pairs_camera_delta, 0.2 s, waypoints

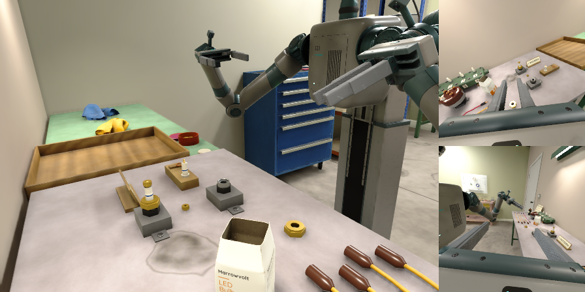R 39 -320 1057, 41 37 -83, -91 25 -34, 128. L 192 -87 507, -87 50 -1, -14 -22 97, 28. Camera 333, -5 -94 -32

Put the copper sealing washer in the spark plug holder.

R: position x=+0 y=+0 z=+1 rotation rx=-0.1 ry=+0.0 rz=+0.0 | L: position x=-50 y=+7 z=+24 rotation rx=-6.9 ry=+9.1 rz=-9.9
